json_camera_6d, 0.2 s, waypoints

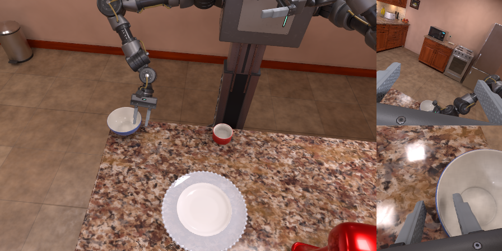R -211 -14 1170, -19 96 19, -98 -17 -13, 41. L 199 -356 757, -97 20 -13, -23 -82 52, 110. Camera 956, 4 -64 -77
{"right": {"position": [-0.211, -0.014, 1.170], "rotation": [0.097, 0.209, -0.973, -0.976, -0.170, -0.134], "gripper": 0.041}, "left": {"position": [0.199, -0.356, 0.757], "rotation": [0.004, -0.533, -0.846, -0.234, -0.823, 0.517], "gripper": 0.110}}

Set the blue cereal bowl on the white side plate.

{"right": {"position": [-0.211, -0.013, 1.170], "rotation": [0.097, 0.210, -0.973, -0.976, -0.170, -0.134], "gripper": 0.001}, "left": {"position": [0.199, -0.356, 0.757], "rotation": [0.004, -0.532, -0.847, -0.234, -0.824, 0.517], "gripper": 0.110}}
